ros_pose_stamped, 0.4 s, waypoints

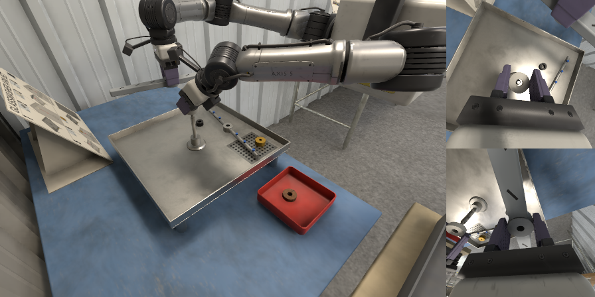R 603 -360 235, 0 0 -100, -25 -97 0, 43. L 633 -212 215, 18 -68 -71, -97 -26 0, 36. Camera 895 267 506, -47 -60 -64, -77 63 -3
right_pose: {position: {x: 0.6033, y: -0.3598, z: 0.2347}, orientation: {x: 0.992, y: -0.126, z: 0.000, w: 0.000}}
right_gripper: {position: 0.0431}
left_pose: {position: {x: 0.6328, y: -0.2117, z: 0.2154}, orientation: {x: 0.733, y: -0.564, z: 0.303, w: 0.231}}
left_gripper: {position: 0.0363}

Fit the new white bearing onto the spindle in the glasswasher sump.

right_pose: {position: {x: 0.6033, y: -0.3599, z: 0.2352}, orientation: {x: 0.992, y: -0.126, z: 0.000, w: 0.000}}
right_gripper: {position: 0.0287}
left_pose: {position: {x: 0.6332, y: -0.2110, z: 0.1812}, orientation: {x: 0.733, y: -0.564, z: 0.303, w: 0.231}}
left_gripper: {position: 0.0233}
